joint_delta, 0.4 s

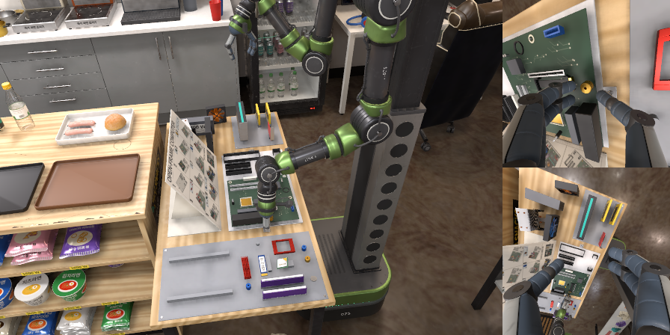R joints 27 -2 142 32 -109 148, 392 -316 406, 0 0 -100, -91 -41 0, 65, tips 0 -42 145, 12 40 146, -12 40 146. L joints 5 -11 87 -18 -71 -104, 367 228 40, -9 -36 -93, 23 90 -37, 30, tips 0 24 146, 12 -24 147, -12 -23 146. Torso joints 828. Base. Camera 487 1142 1068, -6 -75 -65, -99 11 -4

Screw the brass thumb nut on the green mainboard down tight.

R500500499500500500501t500500500i500500500m500500500 L463465530496494538501t500501500i500500500m500500501 B500500500
